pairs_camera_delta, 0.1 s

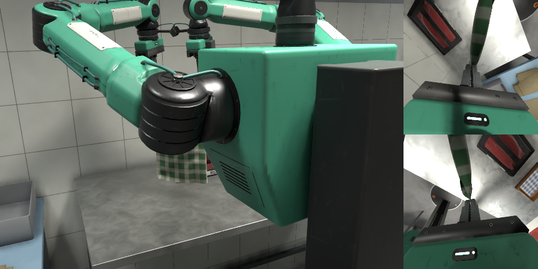R 3 -184 1089, 9 92 38, 36 -38 85, 2. L -164 -199 1158, 7 92 39, -37 38 -84, 3. Base. Camera 567, -3 -96 -27

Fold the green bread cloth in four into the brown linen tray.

R: position x=+5 y=-3 z=+7 rotation rx=+0.3 ry=-7.6 rz=-2.1 grip=+2 | L: position x=-4 y=+4 z=-16 rotation rx=-0.3 ry=-7.7 rz=-2.4 grip=+1 | base forward=+0 left=+0 turn_left=+0.0
